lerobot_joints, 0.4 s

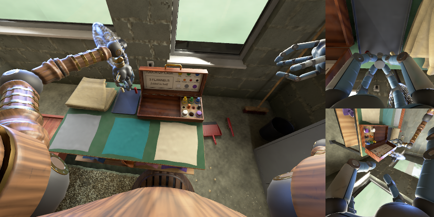R joints 69 57 -37 87 107 -115 -22, 609 -503 1243, 17 81 -56, 67 33 67, 40, tips 0 -30 179, 146 0 157, 0 30 179, -146 0 157. L joints 50 78 -98 89 78 -82 -5, 732 310 932, 0 -1 -100, -70 71 0, 27, tips 0 23 178, 23 0 179, 0 -23 178, -23 0 179. Torso joints 399. Camera 105 2 1629, 53 4 -85, 7 -100 0
{"right_j1.pos": 69.1, "right_j2.pos": 57.4, "right_j3.pos": -36.8, "right_j4.pos": 86.8, "right_j5.pos": 106.5, "right_j6.pos": -115.2, "right_j7.pos": -21.9, "right_grip.pos": 21, "right_thumb_x.pos": 0.0, "right_thumb_y.pos": -30.1, "right_thumb_z.pos": 178.9, "right_index_x.pos": 145.8, "right_index_y.pos": 0.0, "right_index_z.pos": 157.5, "right_middle_x.pos": -0.3, "right_middle_y.pos": 30.0, "right_middle_z.pos": 178.6, "right_ring_x.pos": -145.8, "right_ring_y.pos": 0.0, "right_ring_z.pos": 157.3, "left_j1.pos": 50.1, "left_j2.pos": 78.1, "left_j3.pos": -97.5, "left_j4.pos": 89.2, "left_j5.pos": 78.4, "left_j6.pos": -82.0, "left_j7.pos": -4.9, "left_grip.pos": 14, "left_thumb_x.pos": 0.0, "left_thumb_y.pos": 22.8, "left_thumb_z.pos": 178.3, "left_index_x.pos": 22.8, "left_index_y.pos": -0.1, "left_index_z.pos": 178.9, "left_middle_x.pos": -0.3, "left_middle_y.pos": -23.3, "left_middle_z.pos": 178.4, "left_ring_x.pos": -23.1, "left_ring_y.pos": 0.1, "left_ring_z.pos": 178.6, "t1.pos": 398.9}

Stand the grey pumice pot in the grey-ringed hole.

{"right_j1.pos": 69.1, "right_j2.pos": 57.3, "right_j3.pos": -36.8, "right_j4.pos": 86.8, "right_j5.pos": 106.5, "right_j6.pos": -115.2, "right_j7.pos": -21.9, "right_grip.pos": 21, "right_thumb_x.pos": 0.0, "right_thumb_y.pos": -30.1, "right_thumb_z.pos": 178.8, "right_index_x.pos": 145.5, "right_index_y.pos": 0.0, "right_index_z.pos": 158.1, "right_middle_x.pos": -0.3, "right_middle_y.pos": 29.8, "right_middle_z.pos": 178.6, "right_ring_x.pos": -145.6, "right_ring_y.pos": 0.0, "right_ring_z.pos": 157.5, "left_j1.pos": 52.2, "left_j2.pos": 80.6, "left_j3.pos": -95.8, "left_j4.pos": 94.7, "left_j5.pos": 80.4, "left_j6.pos": -84.7, "left_j7.pos": -2.2, "left_grip.pos": 6, "left_thumb_x.pos": 0.0, "left_thumb_y.pos": 15.3, "left_thumb_z.pos": 174.3, "left_index_x.pos": 10.8, "left_index_y.pos": 0.0, "left_index_z.pos": 173.0, "left_middle_x.pos": -0.3, "left_middle_y.pos": -12.1, "left_middle_z.pos": 173.2, "left_ring_x.pos": -10.5, "left_ring_y.pos": -0.3, "left_ring_z.pos": 172.1, "t1.pos": 399.2}
